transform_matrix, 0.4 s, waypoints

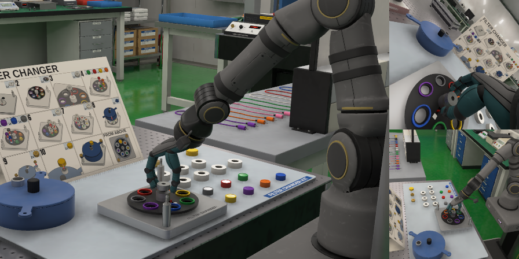R 473 32 77, -1 -1 -100, 100 3 -1, 35, tips 12 15 105, 20 63 105, 5 63 106. Base. Camera -357 995 537, 60 -76 -26, -78 -63 4
matrix: -0.033 0.999 -0.013 0.473 0.999 0.033 -0.013 0.032 -0.012 -0.013 -1.000 0.077; gripper: 0.035; thumb: 0.012 0.015 0.105; index: 0.020 0.063 0.105; middle: 0.005 0.063 0.106
base: 0.000 0.000 0.000

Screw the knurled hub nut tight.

matrix: -0.679 0.734 -0.009 0.476 0.734 0.679 -0.012 0.032 -0.002 -0.015 -1.000 0.078; middle: 0.005 0.063 0.105
